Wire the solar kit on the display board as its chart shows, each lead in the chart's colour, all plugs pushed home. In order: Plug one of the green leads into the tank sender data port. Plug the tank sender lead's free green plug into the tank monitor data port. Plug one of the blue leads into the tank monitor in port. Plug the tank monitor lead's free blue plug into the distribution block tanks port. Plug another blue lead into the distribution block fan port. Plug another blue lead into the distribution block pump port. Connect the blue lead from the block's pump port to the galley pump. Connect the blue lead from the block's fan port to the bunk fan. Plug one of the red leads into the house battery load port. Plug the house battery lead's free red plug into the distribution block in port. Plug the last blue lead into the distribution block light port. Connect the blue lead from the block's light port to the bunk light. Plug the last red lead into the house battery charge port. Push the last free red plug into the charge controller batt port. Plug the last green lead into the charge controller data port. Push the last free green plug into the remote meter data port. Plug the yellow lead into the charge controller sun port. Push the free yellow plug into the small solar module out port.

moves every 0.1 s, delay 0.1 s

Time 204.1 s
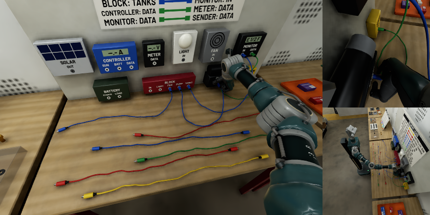C545 R585619417460581543591541508013t517528606i517566607m507543572r490541562l479540557e584568309 E488545

R494479481t500501500i500499500r500500502
R480474475m500500501r500500502l500500501e522492486
R466474472500499500500e518492488
R457477473501495500500r500499501l501499501e514494490
R454481475502489500500r500499501
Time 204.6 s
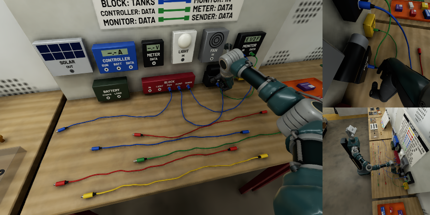C545 R575608406460581544591540509014t517526606i517568607m506543575r490541565l478540559e594565303 E488545

R452485476503485499500
R451487477503483499500
R451488477504483500500
R450489477504483500500
R449491477504482499500e499500501
